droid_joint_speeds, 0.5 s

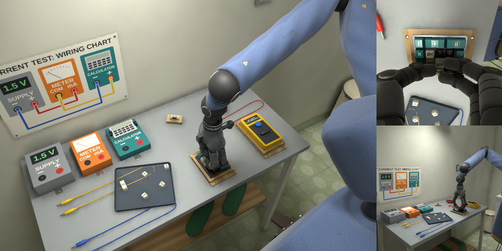R joints 121 12 -108 126 -63 18 19, 520 77 43, 0 0 -100, -100 -7 0, 5, tips 0 -15 159, 15 15 161, -15 9 159. Torso joints 463. Camera -62 420 954, 62 -28 -74, -40 -92 1

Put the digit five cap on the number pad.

[0.00, 0.00, 0.00, 0.00, 0.00, 0.00, 0.00, 0.91, 0.000, -0.014, 0.003, 0.000, 0.012, 0.003, 0.000, 0.016, 0.002, 0.000]
